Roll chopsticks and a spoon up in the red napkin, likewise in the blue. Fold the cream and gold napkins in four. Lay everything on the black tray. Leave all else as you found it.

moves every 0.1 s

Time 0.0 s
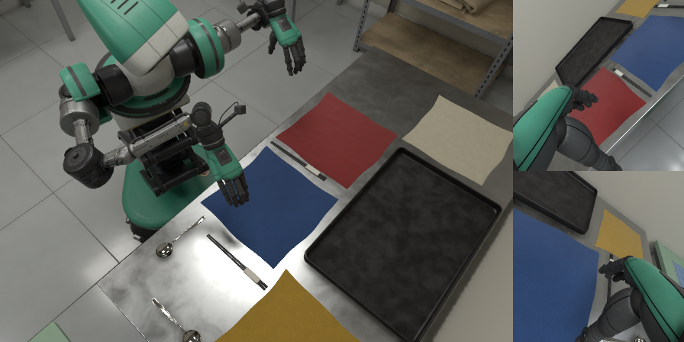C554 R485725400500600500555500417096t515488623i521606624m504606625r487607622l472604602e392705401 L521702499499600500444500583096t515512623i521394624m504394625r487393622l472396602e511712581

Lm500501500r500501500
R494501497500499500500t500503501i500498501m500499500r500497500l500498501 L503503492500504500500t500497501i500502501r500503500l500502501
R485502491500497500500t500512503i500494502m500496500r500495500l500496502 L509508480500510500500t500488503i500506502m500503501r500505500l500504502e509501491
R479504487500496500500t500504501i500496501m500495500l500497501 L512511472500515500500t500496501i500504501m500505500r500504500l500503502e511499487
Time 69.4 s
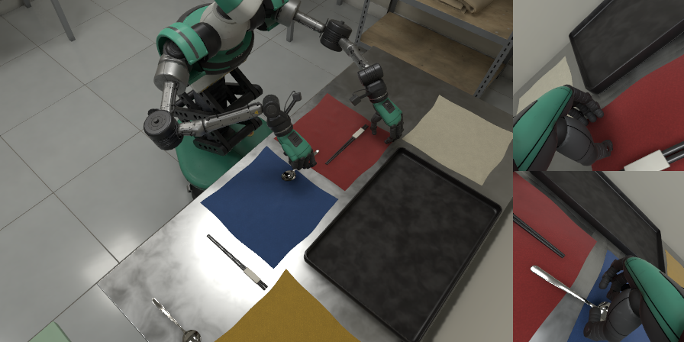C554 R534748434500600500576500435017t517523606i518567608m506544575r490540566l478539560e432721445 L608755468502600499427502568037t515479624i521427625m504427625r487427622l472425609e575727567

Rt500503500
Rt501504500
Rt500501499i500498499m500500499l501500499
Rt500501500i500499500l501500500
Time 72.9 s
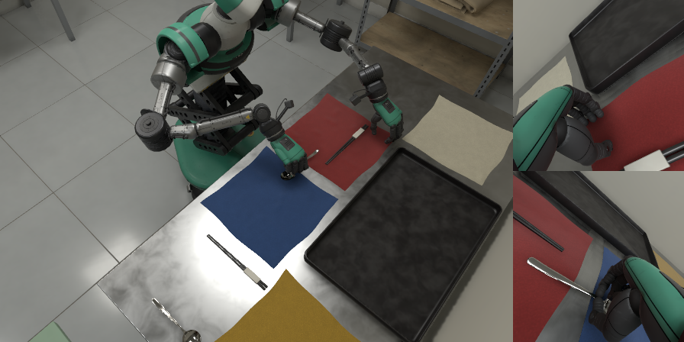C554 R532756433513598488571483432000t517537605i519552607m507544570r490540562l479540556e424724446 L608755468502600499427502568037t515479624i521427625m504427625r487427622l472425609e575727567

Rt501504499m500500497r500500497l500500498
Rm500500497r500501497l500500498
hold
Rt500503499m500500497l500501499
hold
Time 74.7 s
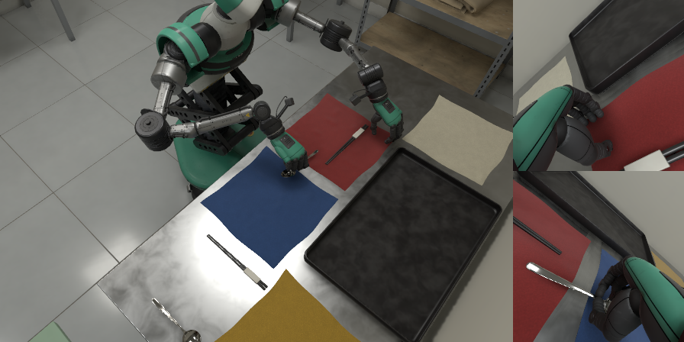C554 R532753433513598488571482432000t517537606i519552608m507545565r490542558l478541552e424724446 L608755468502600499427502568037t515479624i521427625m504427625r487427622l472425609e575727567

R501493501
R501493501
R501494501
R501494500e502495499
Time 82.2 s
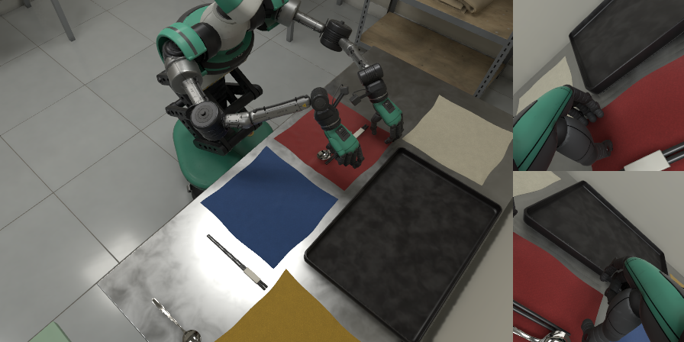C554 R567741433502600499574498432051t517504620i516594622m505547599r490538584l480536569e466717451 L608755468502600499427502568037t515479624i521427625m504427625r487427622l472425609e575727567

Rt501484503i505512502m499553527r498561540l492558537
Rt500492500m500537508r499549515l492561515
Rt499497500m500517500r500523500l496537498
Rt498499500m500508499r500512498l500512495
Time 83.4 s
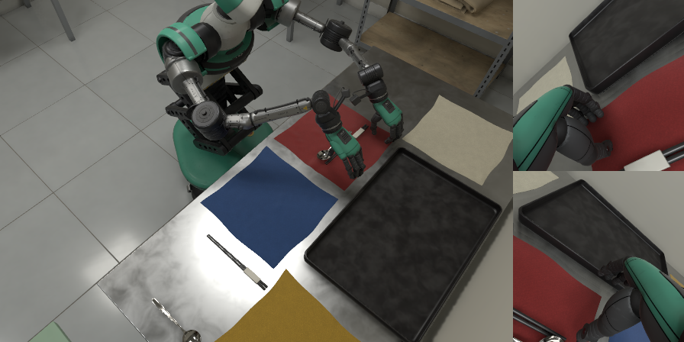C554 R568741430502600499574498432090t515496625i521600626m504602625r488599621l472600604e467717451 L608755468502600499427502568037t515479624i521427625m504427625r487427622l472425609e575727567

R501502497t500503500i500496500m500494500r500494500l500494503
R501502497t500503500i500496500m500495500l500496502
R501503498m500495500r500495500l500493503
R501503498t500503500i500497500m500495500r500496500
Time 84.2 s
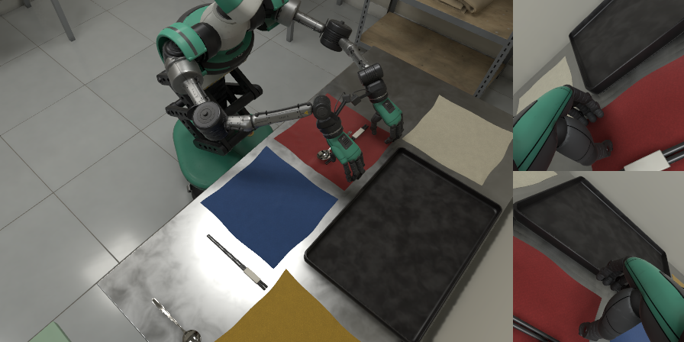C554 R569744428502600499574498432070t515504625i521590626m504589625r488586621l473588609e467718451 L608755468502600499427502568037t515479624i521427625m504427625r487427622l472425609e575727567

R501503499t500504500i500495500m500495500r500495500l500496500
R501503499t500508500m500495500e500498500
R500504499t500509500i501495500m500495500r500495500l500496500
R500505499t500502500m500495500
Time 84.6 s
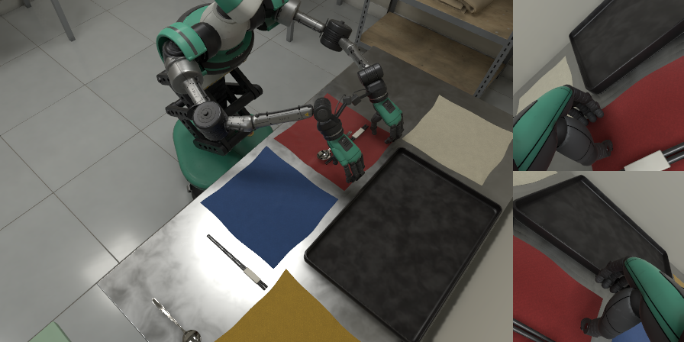C554 R569746427502600499574498432057t515512625i521584626m504582625r488581621l473583609e467718452 L608755468502600499427503568037t515479624i521427625m504427625r487427622l472425609e575727567

R500507499t500502500i500496500m500495500r500495500l500496500
R501506499t500503500i500495500m500495500l500497500
R500507499t500506500m500495500r500495500l500496500
R500507500t500504500i500495500m500496500l500496500
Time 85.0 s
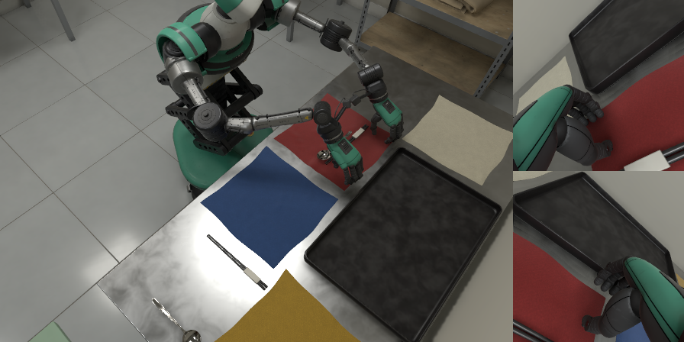C554 R570749427502600499574498432047t515515625i521579626m504576625r488576621l473578609e467720452 L608755468502600499427502568037t515479624i521427625m504427625r487427622l472425609e575727567

R500506500t500504500i500494500
R500506500t500503499i500498499
R499506500t500508498i500496499m500497499
R499505501t499502500i500499500m500499500
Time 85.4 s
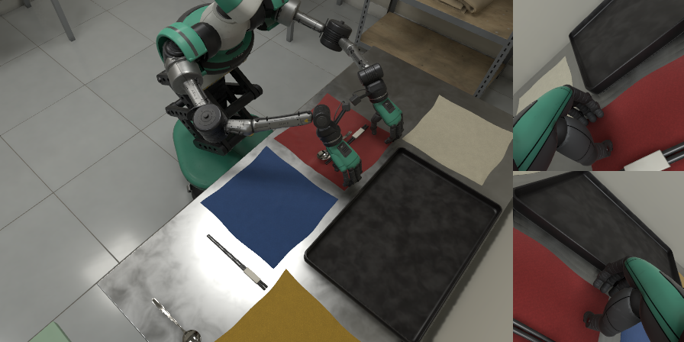C554 R570752427502600499574498432037t516521624i521574625m504573625r488574621l473575609e467721452 L608755468502600499427502568037t515479624i521427625m504427625r487427622l472425609e575727567

R500504501
R500504500
R500505500t500499500
hold
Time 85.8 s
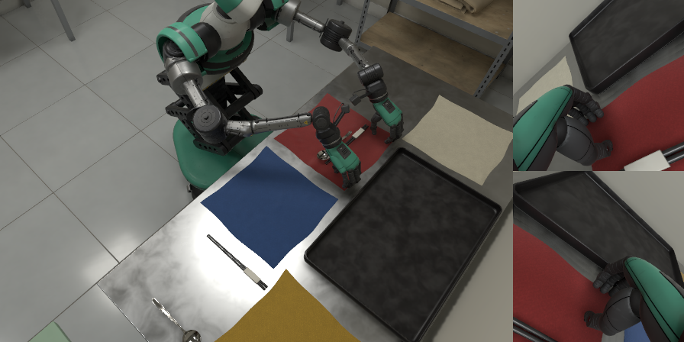C554 R570754427502600499574498432037t515521625i521573625m504573625r488574621l473575609e466722452 L608755468502600499427502568037t515479624i521427625m504427625r487427622l472425609e575727567

hold
hold
L500500500
hold
R500501500 L500501500
L500501500
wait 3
R499501501t500501500i500498500m500498500r500498500l500498500 Lt500498500i500502500m500502500r500502500l500501500
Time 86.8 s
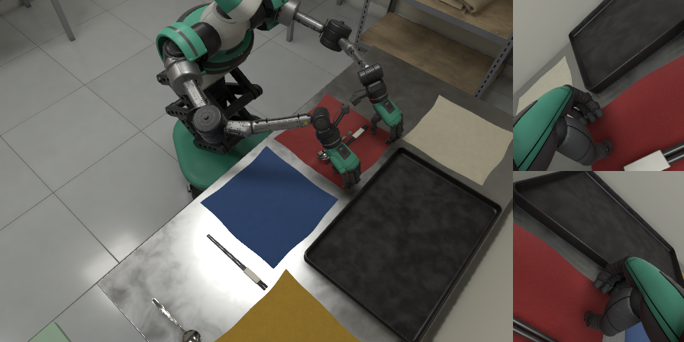C554 R570754427502600499574498432037t515521624i521573625m504573625r488574621l473575609e467722452 L608755468502600499427502568037t515479624i521427625m504427625r487427622l472425609e575727567

R498501502t501505499r500494500l500494500 L499501501t501496500i500501500m500501500r500505500l500505500
R498501502t500502500i500498500m500498500r500499500l500498500 L498501502t501489498i500504499m500503499
R498501502t500502500i500498500r500495500l500495500 L498501502t501487497i500506499m500503499r500504500l500504500
R498500501t501508499i500495499m500497499r500496500 L498500502t501483496i500508499m500505499l501503500
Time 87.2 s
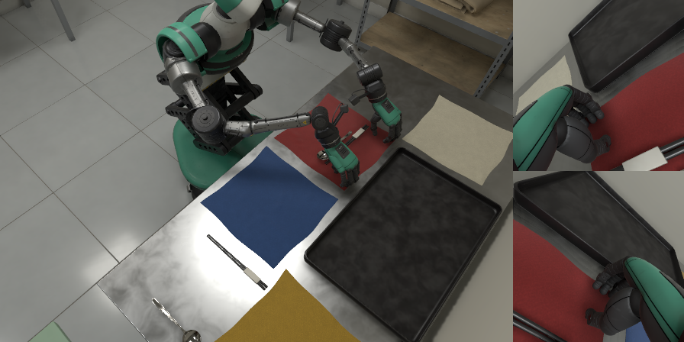C554 R569755428502600499574498432030t515525624i521571625m504570625r488570621l472571609e466723451 L608755468502600499427502568024t516470623i521432624m504430624r487432622l472430609e575728568

R498500501t500502501i500495500m500495500l500496500 L498499502t501490497r500502500
R498500501t500502501i500496500r500498500 L498499502t501491498i500506499m500505499r500503500l500503500
R498500502t500500501i500499500m499500500r500497500l500497500 Lt499509504i500499501m500502501r500504500l500503500
Rt501509498i500495499m500498499r500495500l500496500 L498500501t498510505i500499502m500502502
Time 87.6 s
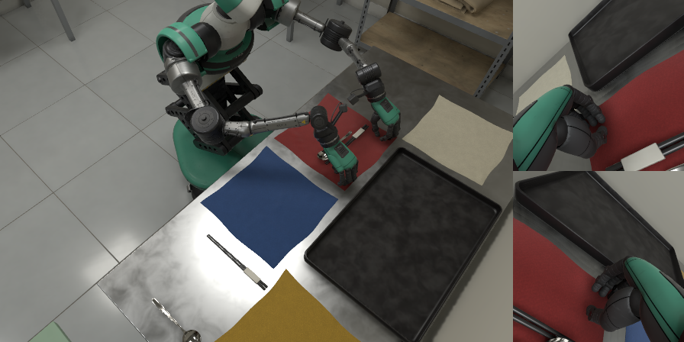C554 R568754428502600499574498432021t515530624i521566625m504566625r488565621l472567609e465723451 L607755469502600499427503568008t516460621i520438624m504435624r487435622l472433609e575728568

R499501501t500503500i500496500m500495500r500496500 L498500501t499507503i501500501m500502501r500503500l500503500
R498501501m500496500 L499500502i500503500m500504500l500503500
R499500501i500498501m500496501 Lt500496499m500502499r500504500l500504500
Rt500503499i500498499m500500499r500497500l500496500 Lt500500501i500501500m500502500r500501500l500501500
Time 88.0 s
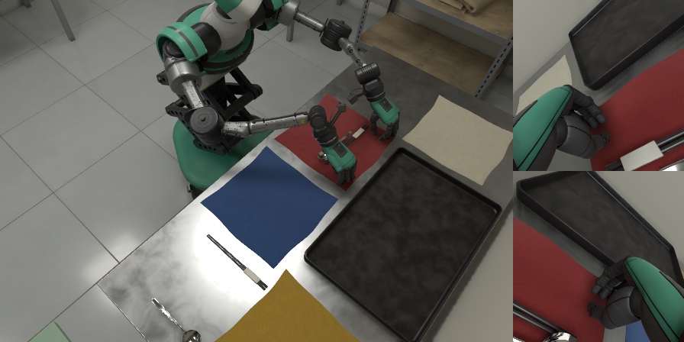C554 R568755429502600499573498432012t515534624i521562625m504562625r488561621l472564609e464723451 L606755470502600499427502568012t515466624i521439625m504438625r487439622l472437609e575728569

Rt501512497i500493498m500497499r500496500 L499500500t500498500r500504500l500503500
R499500501t502520493i499490496m500495498l500496500 Lt501492498i500504499m500502500l500503500
Rr500498500 Lt500501500i500501500m500501500r500501500l500501500
Rt499490503i500504502m500501501r500501500l501501500 L500500501t500495498i500502499m500502499r500502500l500502500
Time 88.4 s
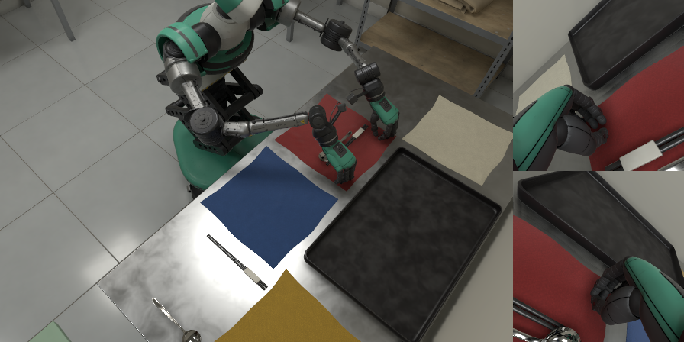C554 R567755429502600499574498432000t516547620i520556623m504557623r488557621l472559609e464723451 L606755470502600499427502568005t516461623i521441624m504440625r487442622l472440609e575729569

Rt500493503i500503501m500502501r500499500l501499500 Lt499504501i500499501m500501500r500499500l500499500
Rt501502499i500498499m500499500r500498500l500498500 Lt500499500i500500501r500502500l500502500
Rt500497501i500501500m500501500r499500500l500500499 Lt501492498i500504499m500502500
Rt500502499i500498500m500499500r500498500l500499500 Lt502483493i500509496m500505498r500502500l500502500
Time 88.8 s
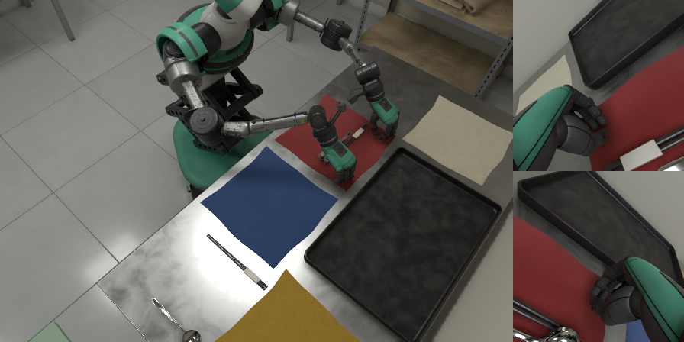C554 R567755429502600499574498432000t516543622i520557624m504558624r488556621l472558609e464723451 L606755470502600499427502568003t516460623i521442625m504441625r487444622l472442609e575729569

Rt499494503i501503502m500500501r500501500l500501500 Lt501489496i500506498m500504499r500502500l500502500
Ri501499501m500498501 Lt499508503i500497502m500500501r500499500l500499500
Rt500502500i500499500m500499500r500499500l500498500 L499499500t500507503i500497501m500498501r500501500l501501500
Rt501513496i499493498m500496499r500496500l500496500 Lt501497499i499503499m500501500r500502500l501502500
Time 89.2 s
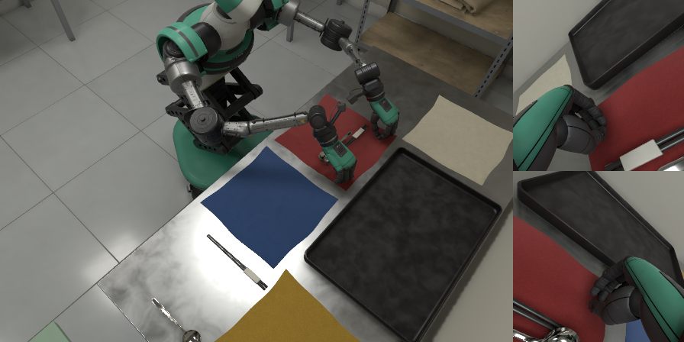C554 R567755429502600499574498432003t515539624i521557625m504557625r488557621l472558609e464723451 L606755470502600499427502568001t515459623i521443625m504443625r487444622l472442609e575729569

Rt500501500i500498500m500497500r500498500l500498500 Lt500501502i500504501m500503501r500502500l500502500
Rt499499502i500497501m500496501r500495500l500495500 Lt499500502i500502501r500506500l500505500
Rt500499502m500496501r500495500l500495500 Lt499501502i500504501m500504501r500506500l500505500
R499500501t500503501i500495500m500495500r500495500l500495500 Lt500496500i500506499m500505500r500506499l500505500
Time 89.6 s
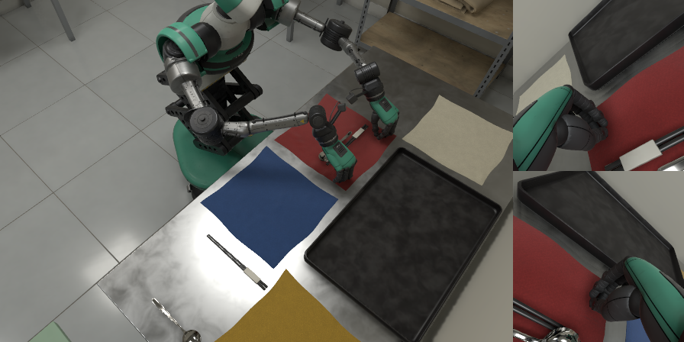C554 R567755429502600499574497432000t515542624i521554626m504553626r487551622l472552609e464723451 L606755470502600499427503568000t515459625i521446626m504447626r487450622l472447609e575729569

Rt500504500i500494499m500494500r500496500l501496500 Lt500495500i500507499m500506500l500504500
Rt500505499i500493498 L500501501i500506498m500505499
Rt501506498i500495498m500498499 L500501501t501492497i499506498m500502499
Rt502515494i499491496m500497497 Lt502483493i499512495m501506497
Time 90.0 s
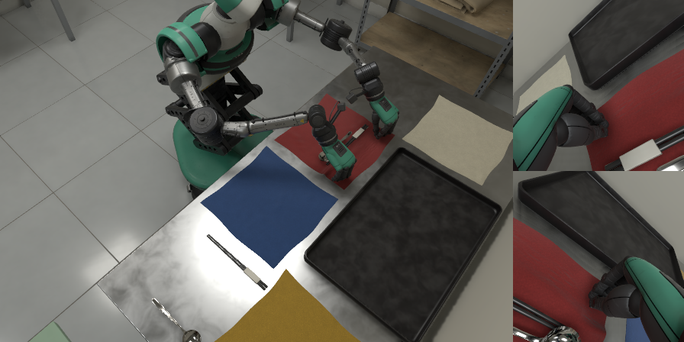C554 R567754429502600499574497432000t515543625i522552626m504549626r487547622l473549609e464723451 L606755470502600499427503568000t515457625i521448626m504451626r487453621l472451609e575729569

Rt502523491i498487495m501495496 Lt502475489i498516493m501508496
Rt503523491i498486495m501494497 Lt503476491
Rt503521491 Lm500506497
Lt503477491
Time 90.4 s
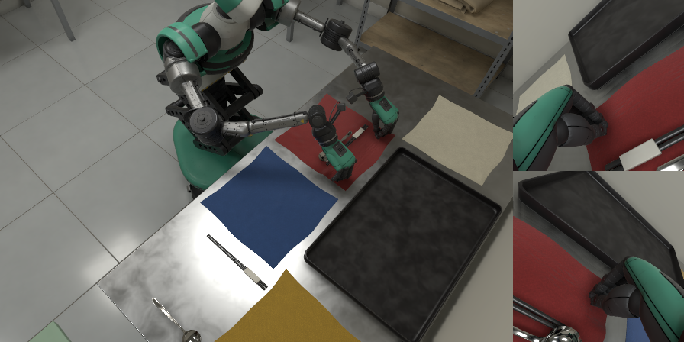C554 R567755429502600499574498432000t514546624i521553626m504549625r487547622l473548609e464723451 L606755470502600499427502568000t514455625i520448626m504453625r487453621l472451609e575729569

hold
Rt503521491
Ri499486494
hold
hold
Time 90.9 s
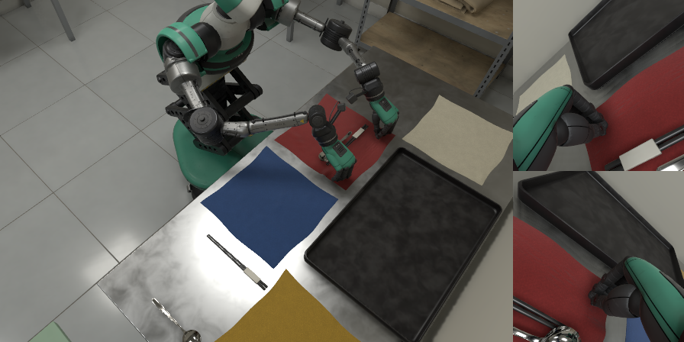C554 R567755429502600499574498432000t514546624i522552626m504549625r487547622l473548609e464723451 L606755470502600499427502568000t514454625i520448626m503453625r487453621l472451609e576729569

R500499500500500501500t503518492i498487495m500495497r500501500l500501500 L500498500t503480492i500515494m501505497r500499500l500499500
R500497500501500502500t502509496i499492497m500498498r500503500l500503500 L500497500501500501500t503488495i500511496m501502498r500498500l500498500
R501496500t501494499i500505500m500507500r500508500l499507500 L500496499t501504499i500500499m501494500r500492501l500494500
R501496500501500500500t501495500i500499499m500503500r500505500l499505500 L500496499501500501500t501503500i499502499m500498500r500497500l500497500
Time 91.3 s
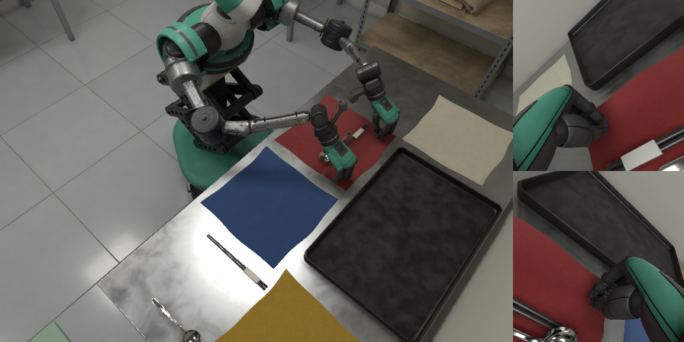C554 R567754429500600500574500432000t515544624i522554626m504552625r487552622l472553609e465722451 L606754470501600500427501568000t515456624i521447626m504450625r487448622l472448609e575728569

Rt500491500i500506500m500507500r500508500l500509500 Lt500507500i500497499m500493500r500494500l501494500
Rt500489501i500509500m500509500r500509500l502507500 Lt500510500i500491500m500491500r500491500l500491500
Ri500508499r500508500l501507500 Lt501510500i500489501m501489500
Rr500505500l500506500 Li499493500r500493500l500493500
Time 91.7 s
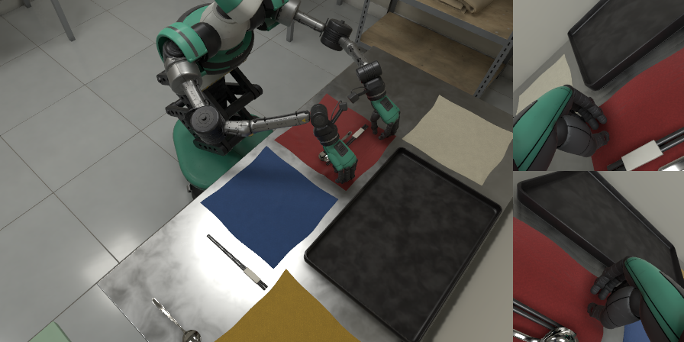C554 R567753429500600500573500432014t515533624i521562625m504561625r487562622l473562609e465722451 L606754470501600500427500568013t515467624i522438626m504440625r487440622l472439609e575727568

Rl499504500 Ll500496500
hold
hold
Rt500497500i500502501m500503500r500503500l500503500 Lt500503500i500498500m500498500r500498500l500497500
Li500497500m500497500r500497500l500497500
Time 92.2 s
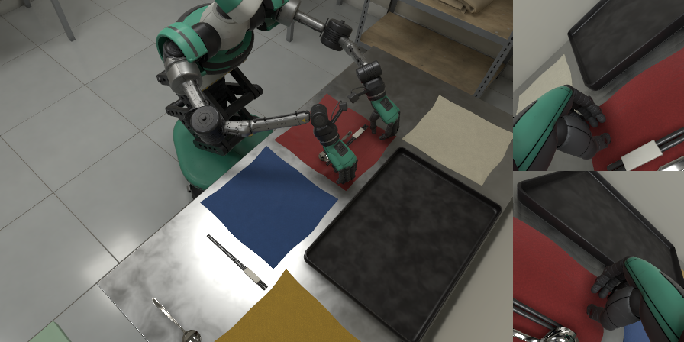C554 R567753429500600500573500432018t515530624i521564625m504564625r487564621l472566609e465722451 L606754470501600500427500568018t515470624i521437625m504437625r487436621l472434609e575727568

Rt500497500
hold
Rt500498500i499502500m500502500r500501500l500501500 Lt500503500i500498500m500498500r500498500l500497500
Rt500497500i499503500m500503500r500503500l500503500 Lt500503500i500498500m500497500r500497500
R500499500 L501499500
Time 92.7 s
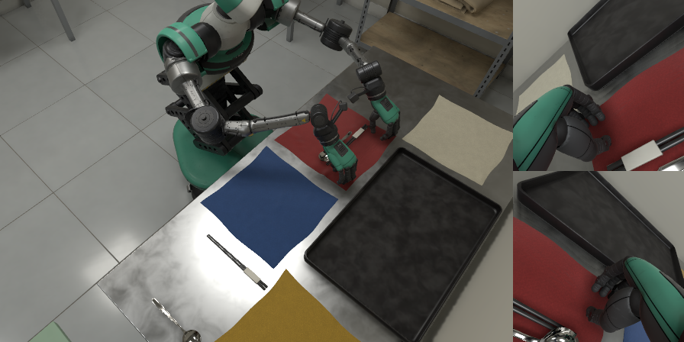C554 R567753429500600500573500432024t515527624i521566626m504567625r487567622l472569609e465722451 L606754470501600500427500568024t515473624i521433625m504433625r487433621l472431609e575727568

hold
Rt500498500i500502500m500501500r500501500l500501500 Lt500503500i500497500m500498500r500498500l500498500
Rt500497500i500503500m500503500r500503500l500503500 Lt500503500m500497500r500497500l500497500
hold
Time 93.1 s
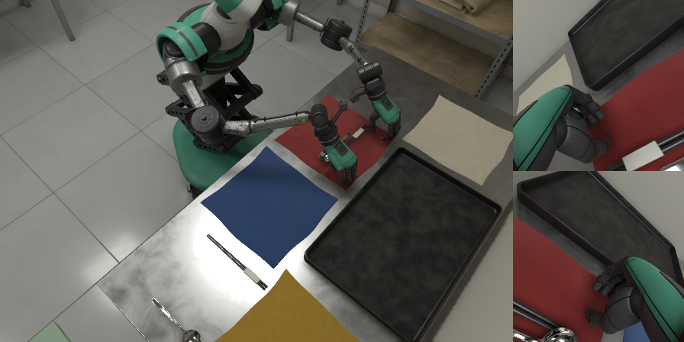C554 R567753429500600500573500432029t514525624i521569626m504569625r487569622l472571609e465722451 L606754470501600500427500568030t515476624i521431625m504430625r487430621l472429609e575727568

hold
Rt501498500i500501500m500501500r500501500l500501500 L500500500t500503500i500497500m500498500r500498500l500497500
Rt501497500i500503500m500503500r500503500l500503500 L500500499t500503500m500497500r500497500l500497500
R500500500 Lt500503500i500497500
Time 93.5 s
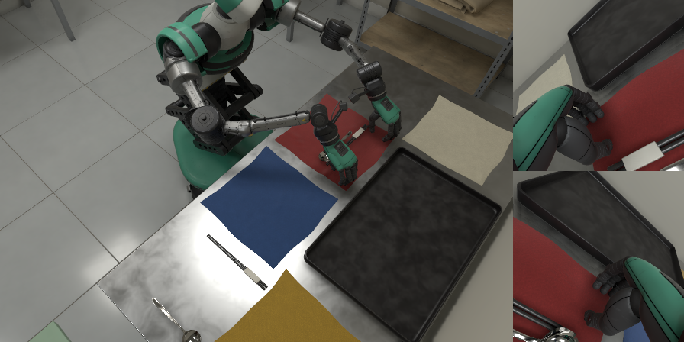C554 R567753429500600500573500432036t515521624i521572626m504572625r487573622l472575609e465722451 L606754469501600500427500568036t515479624i521428625m504427625r487426621l472425609e575727568

Rt500498500 L500499500
Rt500498500i500502500m500501500r500501500l500501500 Lt500503500i500498500m500498500r500498500l500498500
R500499500t500497500i500503500m500503500r500503500l500503500 L501499500t500503500i500497500m500497500r500498500l500497500
Lm500498500
hold
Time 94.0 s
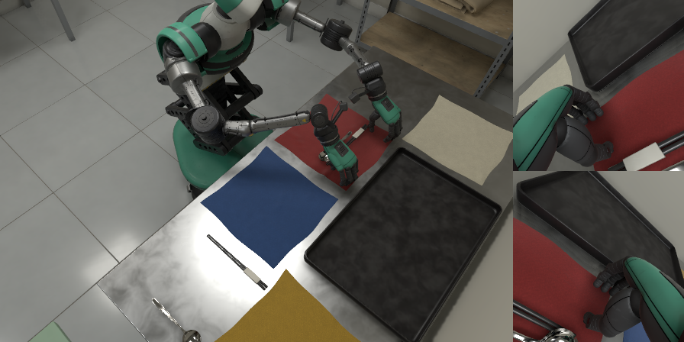C554 R568753429500600500573500432042t515518624i521576626m504576625r487576622l472578609e465722451 L607754469501600500427500568043t515482624i521424625m504424625r487424621l472422609e575727567

Rt500498500i500501500m500501500r500501500l500501500 Lt500503500i500498500m500498500r500497500l501497500
Rt500497500i500503500m500503500r500503500l500503500 Li500497500m500497500
Rt500497500 L500500500r500497500
Ll500499500
Rt500498500i500502500m500501500r500501500l501502500 Lt500503500i500498500m500498500r500498500l500497500
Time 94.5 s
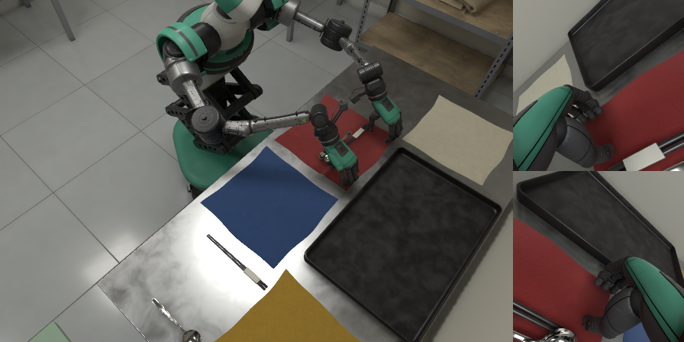C554 R568753429500600500573500432049t515515624i521579626m504579625r487580622l472581609e465722451 L607754469501600500427500568049t515485624i521421625m504421625r487421621l473419609e575727567

Rt500497500i500503500m500503500r500503500l501503500 L500499500t500504500i500497500m500497500r500497500l500497500
hold
Rl500501500 Ll500499500
R500500500t500498500i500502500m500502500r500502500l500502500 Lt501502500i500498500m500498500r500498500l500498500
Rt500497500i500503500m500503500r500503500l500503500 L500500500t501503500i500497500m500497500r500497500l500497500
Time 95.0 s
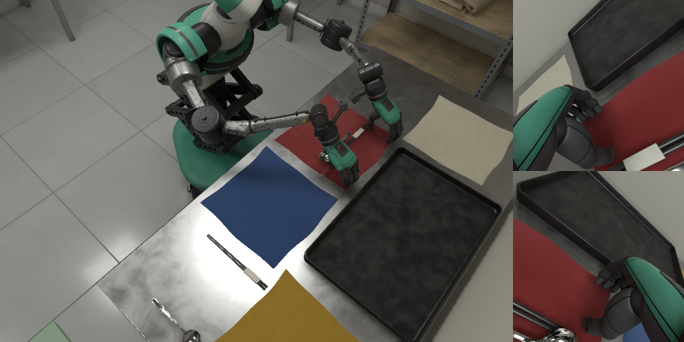C554 R568753429500600500573500432055t515512624i521582626m504582625r487583622l473585609e465722451 L607754469501600500427500568055t515489624i521418625m504418625r487418621l473415609e575727567

Rt500497500
hold
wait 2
R500500500 L500501500
R500502500 L500502500
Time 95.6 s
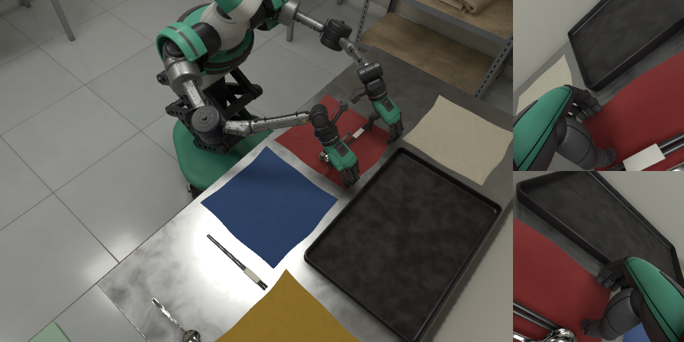C554 R568754429500600500573500432060t515509624i521584626m504584625r487585622l473587609e465722451 L607754469501600500427500568060t515491624i521416625m504415625r487415621l473413609e575727567

R500503500 L500503500
R500504500 L500503500
R499503500 L500503500
R499502501 L499502501
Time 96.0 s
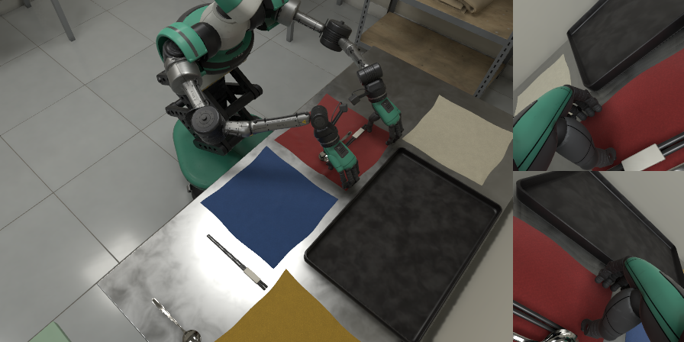C554 R568755429501600500574500432060t515509624i521584626m504584625r487585622l473587609e465723451 L607755469501600500427501568060t515491624i521416625m504416625r487415621l473413609e575728567

hold
L500502500
Rm501500500
Rt501502500i500499499m501498500r500498500l500498500 Lt500498500i500502500m500502500r500502500l500502500
Rt501505500m500499500r500495500l500495500 L500502501t500493500i500503500r500506500l500506500
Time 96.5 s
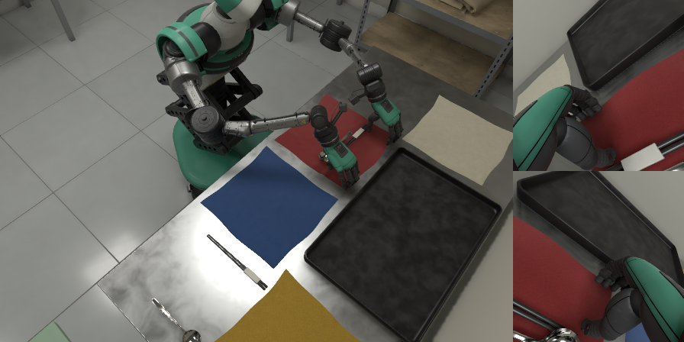C554 R568755429501600500574500432059t515510624i521583625m504584625r487584622l473585609e465723451 L607755469501600500427501568059t515490624i521416625m504416625r487416621l473415610e575728567

R499502501t501514499i500495500m500496500l500495500 L499502501t501485499i500507500m500503500
R498502501t502524496i500489499m500493499r500496500l500496500 L499502502t501476496i500512499m500506499l500504500
R498502501t502528494i500485499m500491499r500496500l500497500 L499502502t502473494i500515498m500509499r500504500l500503500
R498502501i500488498m500491499r500493500l500494500 L499502502t501483496m500509499r500506500l500506500
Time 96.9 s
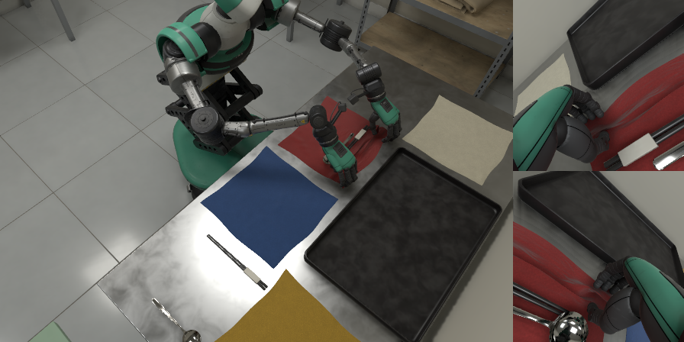C554 R567755430501600500574500432022t517536620i521571624m504576624r487578622l473580609e465723451 L606755470501600500427501568021t517464620i521430624m504424624r487423622l473421610e575728568

R498501502t500507499i500494499m500494500r500493500l500494500 L498501502t500495499m500506500r500507500l500506500
R498501502t499495502i500500501m500498500r500496500l500497500 L498501502t499506503i500499501m500501501r500503500l500503500
Rt499485504i500505501m500501501r500501500 Lt499514504i500495501m500499501r501500500l500499500
R498501501t499481504i500507501m500503501l500502500 L499501502t499518504i500493502m500497502r500497500l500497500
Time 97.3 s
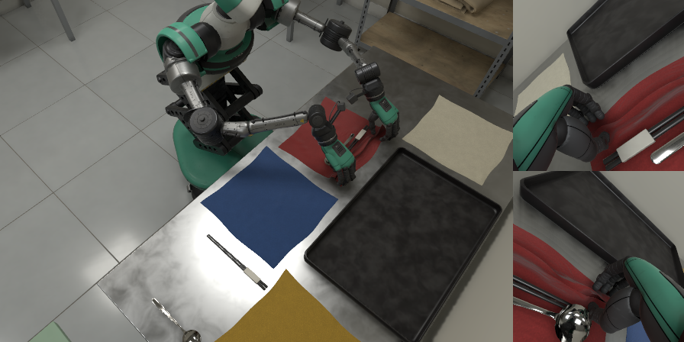C554 R566755430501600500574499432026t516530622i521570624m504572624r487574622l473575609e464723451 L606755470501600500427501568027t516471623i521430624m504427624r488427621l472424610e575729569

R498501501t499487503i500505501m500501501r500501500l500500499 L498501502t499512502i500495501m500500501r500499500l500499500
R498501501m500500501r500499500 Ll500501500
R498502501t499498501i500499501m500499501r500497500l500498500 L499502501t499500500i500501500m500502500r500503500
R498502502t500504500i500498500r500495500l500496500 L499502502t500496500i500502500m500501500r500506500l500506500
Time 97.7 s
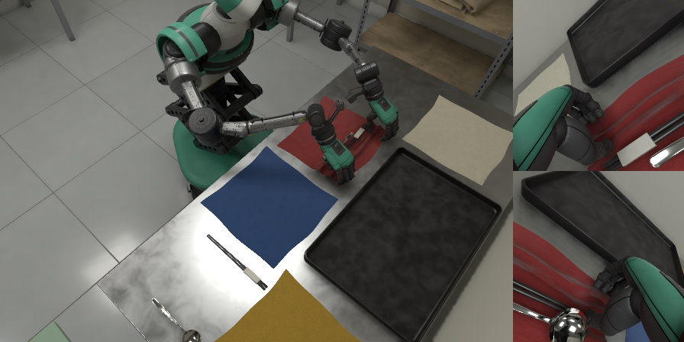C554 R566755431501600500574499432035t515523624i521573626m504573625r487572622l472575609e463723450 L605755471501600500427501568035t515478624i521427625m504428625r487427622l472425610e575729569

Rt501514497i500493498m500497499r500495500l500495500 L498502502t501489498i500506499m500502499
Rt502520495i500490498m500495499r500496500l500496500 Lt501482496i500509498m500504499
Rt501512497i500494499l500497500 L500502501r500502500l500502500
Rt500501500i500498500r500497500l500497500 Lt499510502i500496501m500499501r500497500l500497500
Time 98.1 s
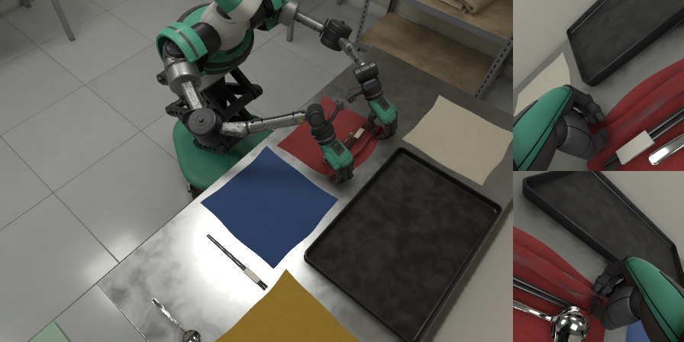C554 R565755431501600500574500432011t517540620i521564624m504568624r487567622l472569609e463724450 L605755471501600500427501568013t516461621i521436624m504431624r487432622l472430610e576729570

Rt499495502r500496500l500496500 Li500492502
Rt499494502i500501501m500500501 Li500492502m500497502
R500501500t499495502i500502501 Lt500507501i500494501
Rt500496502 Lt500505501
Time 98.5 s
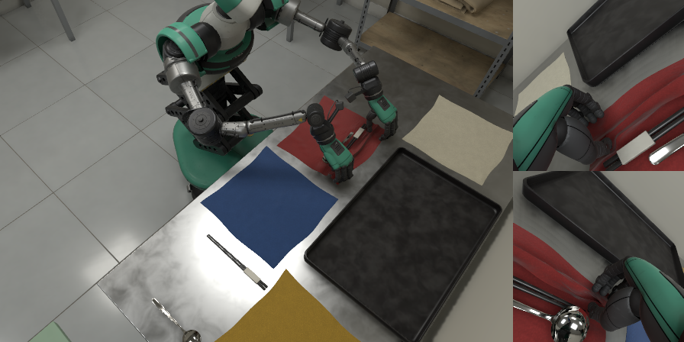C554 R565755431501600500574499432018t515533623i521565625m504567625r487564622l472566609e463724450 L604755471501600500427501568033t515477624i521427626m504429625r487429622l472427610e576729570

Rt500497501r500499500l500499500 Lm499499501
Li501499501
Rr500499500l500499500 Li501501500
Rt500498501 Li500503499
Rt500498501
Lm500499500
Rr500499500 Lt500501500
R500502500t500497500 Lt500497500i500502501m500502500r500502500l500502500
Rt500496500i500501500r500502500l500502500 Lt501491498i500503499m501503499r500506500l500505500
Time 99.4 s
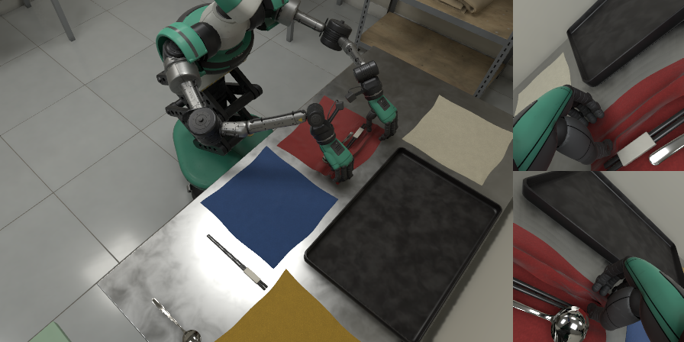C554 R565755431501600500574500432020t515532624i521566625m504568625r487562622l472565609e463724450 L604755471501600500427500568034t515478625i521429625m504429625r487429622l472427610e576729570

Rt500494501i500502501m500501501r500506500l500505500 Lt501481495i500508498m501506498l500505500
Rt500494501r500507500l500506500 Lt502477493i500510497m500507498r500505500l500505500
R499502500t500496501i500500501m500499501r500503500l500503500 Lt502478492i499512497m500507498
Re499497499 L499501501t501487495m500505499r500502500l500503500
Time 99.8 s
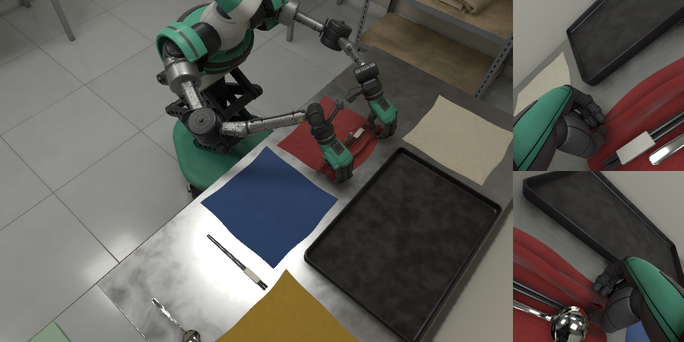C554 R565755431501600500574499432025t515528624i521567626m504568625r487568622l472570609e463724450 L604756471501600500427500568001t517454618i521440622m504437623r487435622l472433610e576729570

Lt500497500i500504500m500503500r500503500l500503500
Lt500503502i500502500m500501501r500504500l500504500
Rt499498500i500500499 Lt499506503i500500501r500504500
Rt500502500i500497500m500499500r500496500l500495500 Lt499506503m500500501
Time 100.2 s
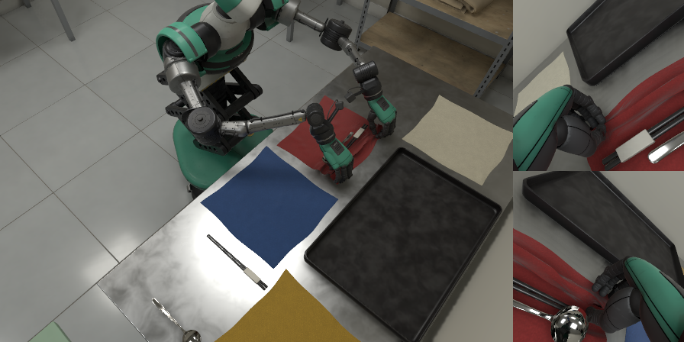C554 R565755431501600500573499432024t515527624i521567626m504566626r487568622l472570609e462723450 L604756472501600500427500568001t517456620i520441623m504439623r487440622l472437610e576729570

R499503501t500507499i500495499m500498499r500492500l500492500 Lt499508503i500498501m500499501r500499500l500499500
Rt501512497i500493498m500497499 L499501500t499510503i501495501m500497501r500496500l500496500
Rt501514496i500492498m500496499 Lt499511503i501495502m500496502r500495500l501495500
Rt501507498i500496499m500498500r500498500l501498500 Li501495502r500496500
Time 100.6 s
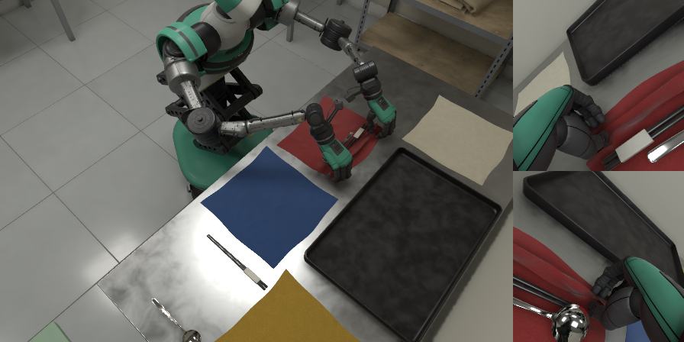C554 R565755431500600500573500432008t516538622i521559624m504563624r487560622l472562609e462723450 L604755472501600500427501568014t515466623i521438624m504438624r487437622l472434610e576729570

Rm500499500 Lt500503501i500497501m500499501r501500500l500501500
Rt500504499i500497499m500498500r500498500l500498500 Lt500498500i499500500r500505500l500505500
Rt500503499 Lt501493498i500503499m500501499r500506500l500506500
Rt500501500i500499500 Lt501489497i500504499m500502499
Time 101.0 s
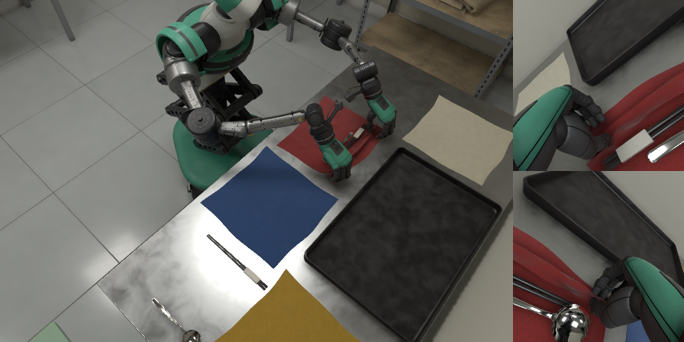C554 R565755431500600500573500432002t516541621i521557623m504560624r487558622l472560609e462723450 L604755472501600500427500568015t515467624i521437625m504437625r488440622l472438610e576729570

Ri500499500r500499500l500499500 Li500504499
Rt501508498i500495499m500498500r500499500 Lt501486495i500507498m500504499
R500501501t501512495i500493498m500497499l500499500 L500501501t502480491i499511496m500506498
Rt502521490i499488495m500494498r500498500l500499500 Lt503479489i499512495m500507497r500501500l500501500
